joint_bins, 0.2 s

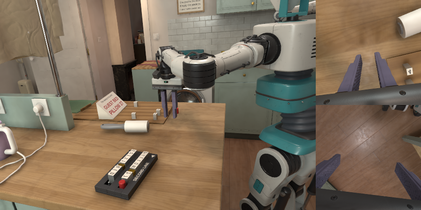R joints -18 122 24 116 -61 79 -145, 374 -343 174, 0 0 -100, 0 100 0, 128. L joints 99 110 -96 126 89 -95 -34, 258 476 67, 0 1 -100, 77 64 0, 30. Torso joints 395. Base. Camera -518 904 433, 85 -41 -34, -46 -89 -8

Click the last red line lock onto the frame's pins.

128 128 128 128 128 128 128 255 124 89 128 122 131 134 161 60 128 128 128 128
